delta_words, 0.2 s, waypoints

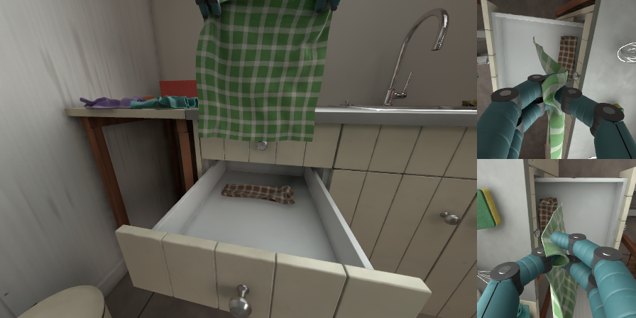R 151 -161 345, 3 99 17, -14 17 -97, 0, tips 0 -2 145, 12 2 146, -12 0 147. L -51 -162 373, 2 99 17, 16 -17 97, 0, tips 0 2 145, 12 -2 146, -12 -2 146. Base. Head 9 20. Camera 938, 0 35 94, 100 0 0

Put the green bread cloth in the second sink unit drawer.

R right 1 tipaway 0t500531478i500475485m500475483 L right 0 tipaway 1t500469477i500525484m500526484 B505507468 E500502
